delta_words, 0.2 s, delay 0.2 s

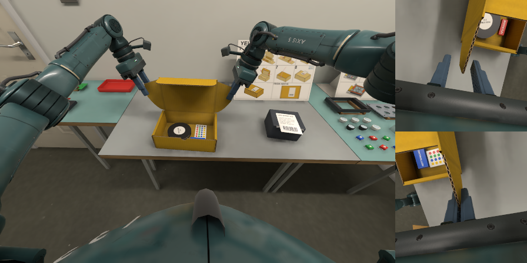R 124 301 486, -32 95 1, 7 1 100, 3. L -200 291 518, 34 94 -5, -10 -2 -100, 36. Base. Head 3 46. Camera 1262, 0 72 70, 100 0 0

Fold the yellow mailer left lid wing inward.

R right 0 tipaway 0 open 2 L right 1 down 2 tipaway 0 close 6 B500500500 E500500
